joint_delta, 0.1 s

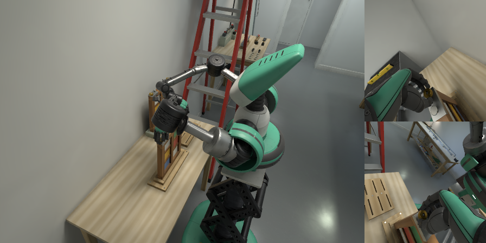R joints 108 22 -111 85 123 -110 -153, 404 -112 343, 1 0 -100, -84 -54 -1, 21, tips 15 27 125, 24 62 126, 7 63 126, -10 40 66, -22 39 59. L joints 123 21 -121 108 102 -101 162, 399 123 342, 1 0 -100, -5 -100 0, 20, tips 15 -27 125, 24 -63 126, 6 -62 126, -10 -40 66, -22 -39 59. Torso joints 365. Base. Camera -33 886 1158, 30 -72 -62, -90 -43 5

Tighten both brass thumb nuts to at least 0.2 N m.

R499501500500503501506483t502523492i499492497m499492496r500500498l501501497 L501501500504496502496483t501481495i499506498m500505497r500500497l501499498 B500500500
